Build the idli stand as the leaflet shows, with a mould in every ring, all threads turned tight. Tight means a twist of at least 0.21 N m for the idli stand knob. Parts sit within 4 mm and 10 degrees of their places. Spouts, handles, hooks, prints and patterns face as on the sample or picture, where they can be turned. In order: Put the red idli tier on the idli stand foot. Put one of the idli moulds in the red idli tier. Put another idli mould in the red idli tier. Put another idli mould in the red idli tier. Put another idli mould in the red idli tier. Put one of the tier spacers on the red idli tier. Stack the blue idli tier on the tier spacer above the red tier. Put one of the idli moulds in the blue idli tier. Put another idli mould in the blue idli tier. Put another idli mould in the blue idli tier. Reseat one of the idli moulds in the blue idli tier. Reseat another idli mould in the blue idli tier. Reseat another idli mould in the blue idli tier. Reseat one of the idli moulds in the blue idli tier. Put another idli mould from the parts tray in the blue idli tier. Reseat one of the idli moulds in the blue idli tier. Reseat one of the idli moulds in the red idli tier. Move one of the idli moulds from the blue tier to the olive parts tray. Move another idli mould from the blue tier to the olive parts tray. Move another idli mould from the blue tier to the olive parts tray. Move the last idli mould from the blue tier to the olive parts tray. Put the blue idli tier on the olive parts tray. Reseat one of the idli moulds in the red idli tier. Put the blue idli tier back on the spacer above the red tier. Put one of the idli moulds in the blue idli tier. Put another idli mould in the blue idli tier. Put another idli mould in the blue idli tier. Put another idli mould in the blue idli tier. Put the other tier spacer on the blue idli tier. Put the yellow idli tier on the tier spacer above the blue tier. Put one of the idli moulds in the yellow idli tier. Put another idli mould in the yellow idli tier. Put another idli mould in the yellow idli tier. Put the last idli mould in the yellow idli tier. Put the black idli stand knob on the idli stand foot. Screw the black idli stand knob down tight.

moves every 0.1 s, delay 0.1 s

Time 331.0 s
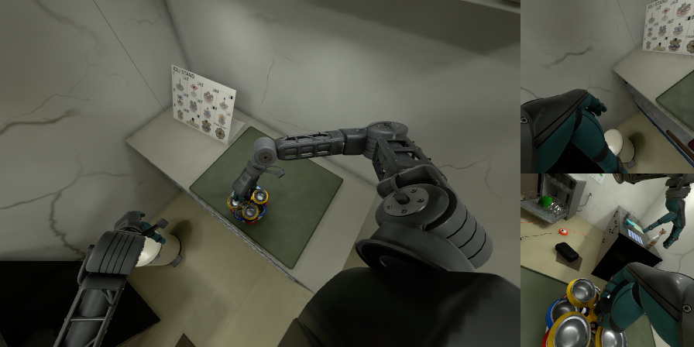C563 R488664310501600500419501441024t515527624i524566626m506566625r490541558e591603332 L413641276500600501577500437096t515512623i521394624m504394625r487393622e414610171

R500502499500550500500e524532467
R500503499500552500500m500493498r500501499e516543459
R500503500500555500500
R500502500500558500500
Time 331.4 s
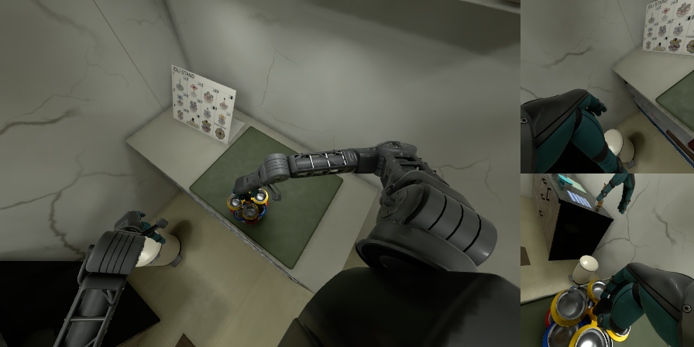C563 R487664310501600499400501506024t514527624i524565626m506566625r490542556e601612321 L413640276500600500577500437096t515512623i521394624m504394625r487393622e414610171

R500502500501560500500
R500502500501561500500
R500502501501561500500t502512497i499493498m500495498
R500501500500552500500t501505499i499497499m500498499
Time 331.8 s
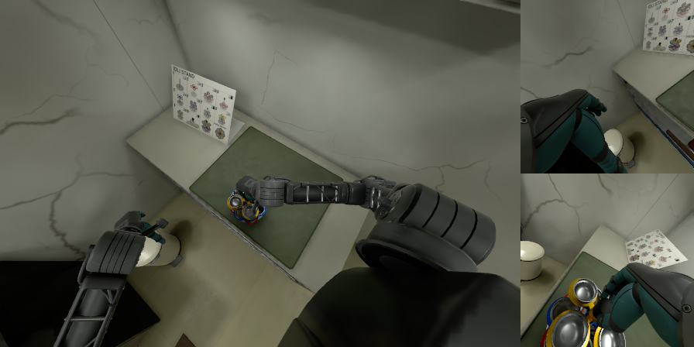C563 R487664310500600499436500577024t515526624i524565626m507566625r490543556e595632301 L413641276500600500577500437096t515512623i521394624m504394625r487393622e414610171

R500501500500538499500t500499500i500501500m500501500
R500501501500512499500t501497500i500504500m500503500
R500501501501486499500t501496500i500505500m500505500
R501500501501463499500
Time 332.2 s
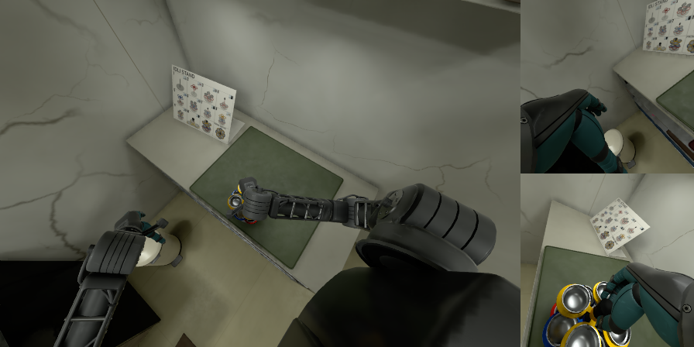C563 R487664311500600499469501595029t514523624i524567626m507568625r490543556e582643288 L413641276500600500577500437096t515512623i521394624m504394625r487393622e414610171

R501500500500449500500t500498500e543464545
R500500500500441500500t500500501i500503500r500499503
R500499500500439501500t500500501m500501500r500498506
R500499499499441501500r500498508
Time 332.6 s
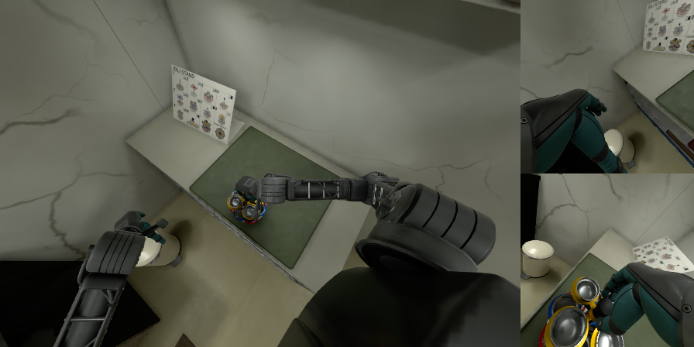C563 R487664311501600501415501552035t515521625i524572626m507571625r490542557e596630303 L413641276500600501577500437096t515512623i521394624m504394625r487393622e414609171

R500499499499444500500
R499499500499446500500r500500504
R499499500499448501500e484462537
R499499500499449501500i499500500r500500502e477469533
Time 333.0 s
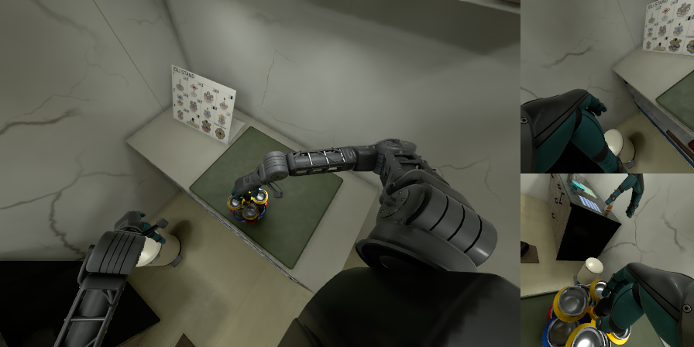C563 R487664310501600501402501478036t515521625i524573626m507572625r490541565e600611322 L413641276500600501577500437096t515512623i521394624m504394625r487393622e414610171

R500499502499449500500
R500500500499447500500
R500500498499443500500
R500500499499441500500
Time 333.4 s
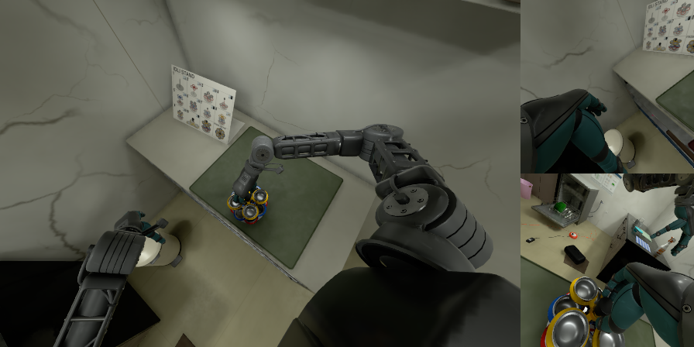C563 R488664310500600501441501420036t515521625i523573626m507572625r490540566e590605331 L413640276500600500577500437096t515512623i521394624m504394625r487393622e414610171

R499499500500439500500
R500500500500441499500t500507500i500495500m500496501
R500500499501450499500e455502503
R500500500501463499500t500507499i500494500m500495500
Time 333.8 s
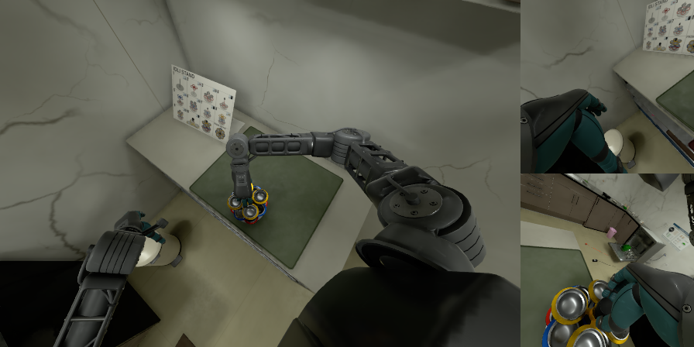C563 R488664310500600500518500402031t515524625i523570626m507570625r490540566e570611332 L413640276500600500577500437096t515512623i521394624m504394625r487393622e414609171

R500500500501480499500t500502499i500494500m500494500
R500500499500492499500i500494500m500499500
Rt499506498i500499499m500499499
Rt500514497i500498499m500497498r500500498
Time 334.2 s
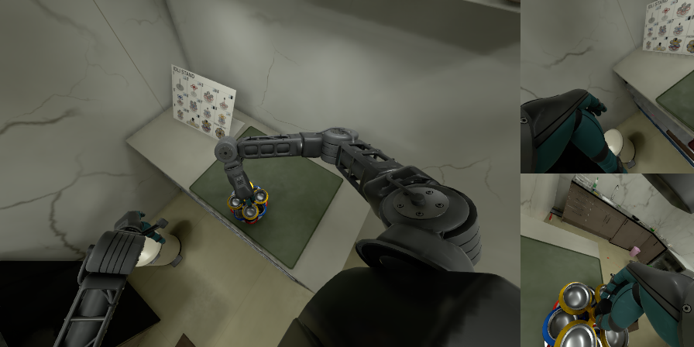C563 R488664310500600500542500409027t516524625i524565626m507567626r490540566e561611333 L413640276500600500577500437096t515512623i521394624m504394625r487393622e414609171

Rt500518496i499496498m499494498r500500497
R500500500500507500500t500514497m499495498
R500500499500518500500t500514496i499494498m500494498r500500497
R500500499500533500500t500515496m500493498r500500497
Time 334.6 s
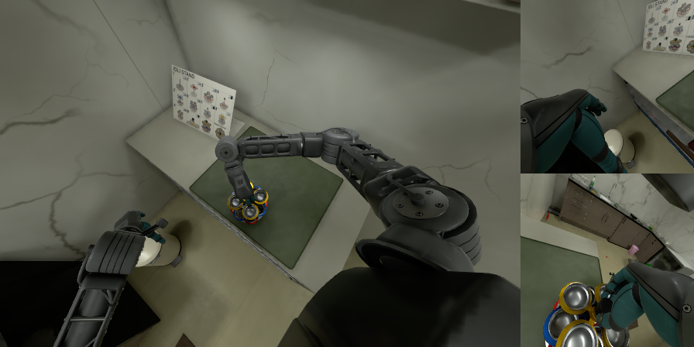C563 R488664311500600500536500407025t515527624i524566625m506567625r490541563e562611333 L413640276500600501577500437096t515512623i521394624m504394625r487393622e414609171

R500500499500547500500
R500501499500556501500r500500497
R499501499500560501500
R499501499500559500500t502516496i499494499r500501497
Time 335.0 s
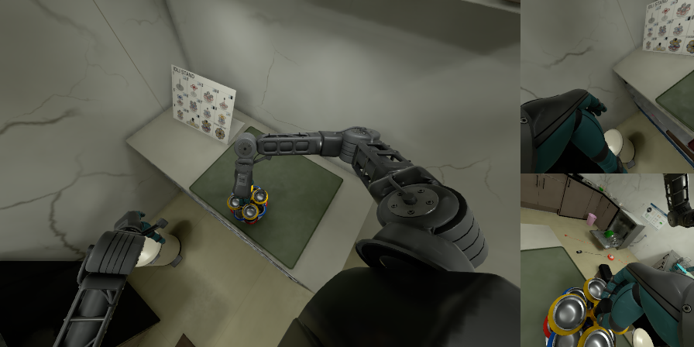C563 R488664310500600501472501404024t515527624i524566625m506567625r490541560e576610332 L413640276500600501577500437096t515512623i521394624m504394625r487393622e414609171

R499501500500556500500t502517495m500492497
R498501500500553501500i499493498r500501498e536488492
R498501500500551501500r500501498e530504483
R498501499500551501500e525526469
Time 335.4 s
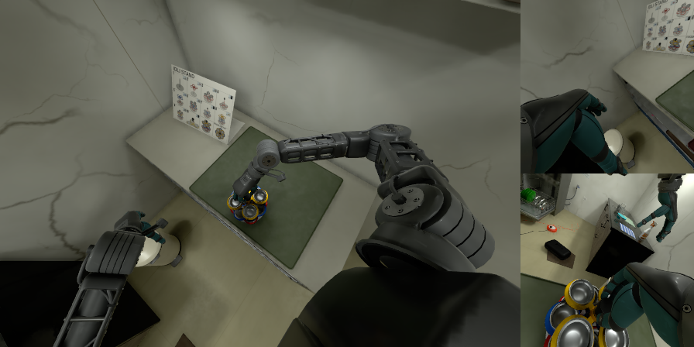C563 R488664310501600500413501450024t516527624i524565625m507567625r490542557e594604330 L413640276500600501577500437096t515512623i521394624m504394625r487393622e414609171

R498501499500552500500e518543458
R499501500500554500500
R499501501500557500500e497552449
R499501502500559500500
